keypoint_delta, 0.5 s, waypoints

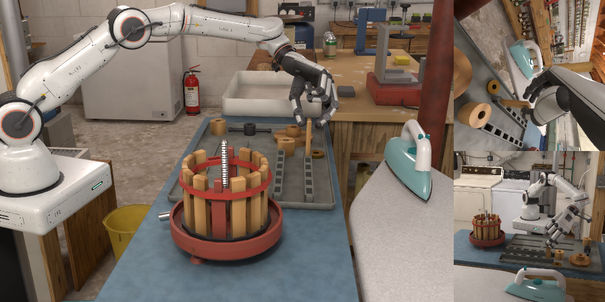R 223 408 1208, -12 79 -60, 98 0 -20, 24, tips 21 43 177, 34 89 178, 9 89 178, -14 57 94, -30 55 84. Base. Camera 538, -1 38 93, 100 2 0

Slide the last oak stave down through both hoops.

R500502500509501499489501502t500506500i500494500m500495500r500500500l500500500 B500500500
